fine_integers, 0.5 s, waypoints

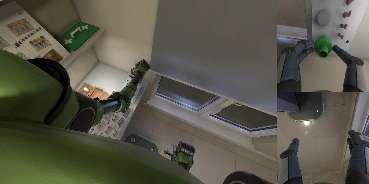R 153 -220 70, 11 0 -99, 99 0 11, 126, tips 0 -75 146, 12 74 147, -12 74 147. L 604 289 153, 1 -1 -100, -4 100 -1, 49, tips 0 35 145, 12 -32 146, -12 -31 146. Base. Head 25 62. Camera 91 27 991, 42 20 -88, 42 -91 0
15255,-21957,6950,21617,21707,1158,12610,0,-7486,14558,1152,7366,14673,-1151,7366,14673,60400,28875,15259,-642,31317,-225,4908,0,3452,14513,1152,-3193,14643,-1151,-3140,14623,0,0,0,4357,10817

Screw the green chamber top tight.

15240,-21932,6961,21615,21703,1177,12610,0,-7483,14560,1151,7360,14675,-1151,7360,14675,60367,28930,15397,-10807,29497,-33,3997,0,2871,14516,1151,-2737,14642,-1151,-2774,14622,4,0,-1,4370,10817
